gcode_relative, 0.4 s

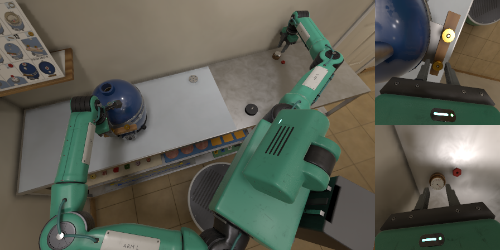R 202 -954 80, 1 1 -100, -76 65 0, 40. L 665 117 222, 0 1 -100, -82 57 1, 37. Base. Camera 209 183 940, 23 -34 -91, -84 -54 -1

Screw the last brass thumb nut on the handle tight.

T2 G91 G1 X0.0 Y0.7 Z-0.2 A-0.1 B-0.3 C11.7 S36.7
